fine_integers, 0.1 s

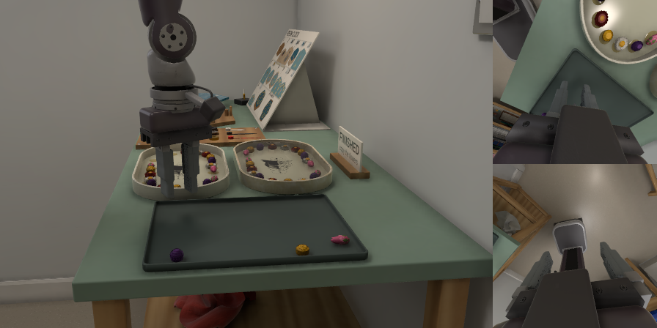R 333 -106 234, 0 0 -100, 0 -100 0, 94. L 290 402 56, 0 1 -100, 51 86 1, 28. Base. Camera 708 -193 304, -43 86 -28, 89 45 -1
33346,-10571,23414,31391,4,-27,9400,29005,40203,5623,-8317,-30224,-160,2843,0,0,0

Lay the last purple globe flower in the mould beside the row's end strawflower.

33345,-10580,23411,31413,1,-16,9400,32238,35184,5612,-10689,-29551,-83,2843,0,-4,0
